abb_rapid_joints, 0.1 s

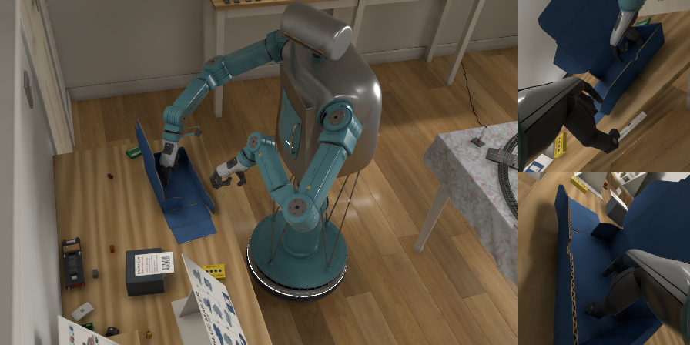R joints 65 21 -72 74 66 -49 -11, 562 -33 17, 1 0 -100, 54 84 1, 44, tips 15 6 125, 15 86 126, 6 44 74. L joints 61 46 -76 138 29 -93 78, 391 138 100, -4 0 -100, -99 9 4, 41, tips 15 -8 117, 15 -85 118, 6 -43 74. Torso joints 298. Base. Camera 744 1349 1453, -25 -66 -71, -96 29 7
T_ROB_R: MoveAbsJ [64.5,20.8,-71.8,73.5,65.7,-49.1,-11.1], vmax, fine, tool0;
T_ROB_R: g_MoveTo 44.0;
T_ROB_R: Set_thumb [15.4,5.8,124.6];
T_ROB_R: Set_index [14.9,86.0,125.6];
T_ROB_R: Set_middle [6.3,43.7,74.5];
T_ROB_L: MoveAbsJ [61.2,45.8,-75.9,138.2,29.3,-93.1,77.9], vmax, fine, tool0;
T_ROB_L: g_MoveTo 41.0;
T_ROB_L: Set_thumb [15.3,-8.3,116.8];
T_ROB_L: Set_index [15.3,-85.0,117.6];
T_ROB_L: Set_middle [6.4,-43.5,73.8];
Set_torso [298.4];
Set_base [0.0,0.0,0.0];

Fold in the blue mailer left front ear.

T_ROB_R: MoveAbsJ [63.6,19.8,-72.1,71.0,66.0,-48.0,-12.9], vmax, fine, tool0;
T_ROB_R: Set_thumb [15.4,6.1,124.6];
T_ROB_R: Set_index [14.8,86.6,125.6];
T_ROB_R: Set_middle [6.3,44.1,74.1];
T_ROB_L: MoveAbsJ [61.4,45.6,-75.8,137.6,30.1,-93.1,77.5], vmax, fine, tool0;
T_ROB_L: g_MoveTo 40.6;
T_ROB_L: Set_thumb [15.5,-8.1,116.8];
T_ROB_L: Set_middle [6.5,-43.6,73.6];
